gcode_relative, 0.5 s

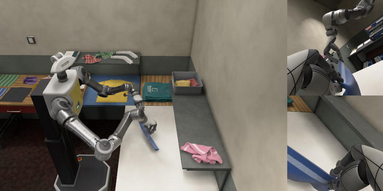R 665 -121 265, -5 -2 -100, 94 35 -5, 0, tips 17 41 135, 26 54 136, 4 53 136, -11 51 132. L 586 88 268, 22 -53 -82, -31 76 -57, 0, tips 18 -45 134, 28 -58 137, 7 -58 136, -11 -54 129. Base. Camera 633 -1286 1485, -1 80 -61, 100 1 0

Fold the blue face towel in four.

T1 G91 G1 X-39.7 Y-14.5 Z-34.1 A0.0 B-0.2 C-0.1 S0.0
T2 G91 G1 X-40.4 Y-14.3 Z-34.2
